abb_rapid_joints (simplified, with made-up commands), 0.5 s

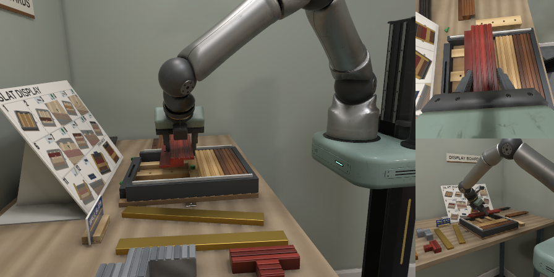R joints -43 47 -27 84 -16 68 -60, 578 117 951, -1 -61 -79, -100 2 0, 55. Torso joints 527. Base. Camera 598 884 1150, -11 -97 -23, -99 12 -3
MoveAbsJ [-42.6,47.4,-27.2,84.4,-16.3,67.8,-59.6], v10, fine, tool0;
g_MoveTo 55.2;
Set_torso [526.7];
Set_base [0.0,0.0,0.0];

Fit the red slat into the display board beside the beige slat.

MoveAbsJ [-42.5,48.5,-26.9,84.1,-16.0,67.4,-58.7], v30, fine, tool0;
g_MoveTo 45.2;
